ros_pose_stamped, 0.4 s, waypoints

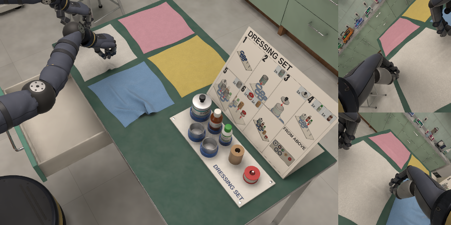R 719 49 879, 2 0 -100, 100 4 2, 0, tips 16 39 124, 25 52 126, 6 52 125, -10 42 60, -22 40 54. L 736 239 878, 2 0 -100, -98 21 -2, 0, tips 14 -42 124, 22 -54 127, 4 -52 125, -13 -53 122, -28 -55 110. Base. Camera 303 -891 1895, 35 46 -82, 79 -62 0
right_pose: {position: {x: 0.7191, y: 0.0490, z: 0.8789}, orientation: {x: 0.692, y: 0.722, z: 0.009, w: 0.007}}
right_gripper: {position: 0.0000}
right_thumb: {thumb_x: 0.0159, thumb_y: 0.0389, thumb_z: 0.1236}
right_index: {index_x: 0.0248, index_y: 0.0518, index_z: 0.1256}
right_middle: {middle_x: 0.0058, middle_y: 0.0518, middle_z: 0.1254}
right_ring: {ring_x: -0.0100, ring_y: 0.0420, ring_z: 0.0595}
right_little: {little_x: -0.0216, little_y: 0.0403, little_z: 0.0540}
left_pose: {position: {x: 0.7355, y: 0.2393, z: 0.8775}, orientation: {x: -0.627, y: 0.779, z: -0.005, w: 0.007}}
left_gripper: {position: 0.0000}
left_thumb: {thumb_x: 0.0144, thumb_y: -0.0423, thumb_z: 0.1241}
left_index: {index_x: 0.0225, index_y: -0.0536, index_z: 0.1267}
left_middle: {middle_x: 0.0037, middle_y: -0.0521, middle_z: 0.1255}
left_ring: {ring_x: -0.0127, ring_y: -0.0531, ring_z: 0.1223}
left_little: {little_x: -0.0280, little_y: -0.0553, little_z: 0.1098}
base: {forward: 0.0000, left: 0.0000, turn_left: 0.000}

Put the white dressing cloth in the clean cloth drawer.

right_pose: {position: {x: 0.7190, y: 0.0492, z: 0.8787}, orientation: {x: 0.692, y: 0.722, z: 0.009, w: 0.007}}
right_gripper: {position: 0.0906}
right_thumb: {thumb_x: 0.0156, thumb_y: -0.0089, thumb_z: 0.1242}
right_index: {index_x: 0.0244, index_y: 0.1021, index_z: 0.1252}
right_middle: {middle_x: 0.0056, middle_y: 0.1007, middle_z: 0.1259}
right_ring: {ring_x: -0.0100, ring_y: 0.0400, ring_z: 0.0655}
right_little: {little_x: -0.0212, little_y: 0.0400, little_z: 0.0582}
left_pose: {position: {x: 0.7357, y: 0.2394, z: 0.8763}, orientation: {x: -0.627, y: 0.779, z: -0.005, w: 0.007}}
left_gripper: {position: 0.0909}
left_thumb: {thumb_x: 0.0141, thumb_y: 0.0088, thumb_z: 0.1240}
left_index: {index_x: 0.0219, index_y: -0.0979, index_z: 0.1264}
left_middle: {middle_x: 0.0040, middle_y: -0.0968, middle_z: 0.1268}
left_ring: {ring_x: -0.0125, ring_y: -0.0986, ring_z: 0.1228}
left_little: {little_x: -0.0290, little_y: -0.0993, little_z: 0.1048}
base: {forward: -0.0001, left: 0.0000, turn_left: 0.000}
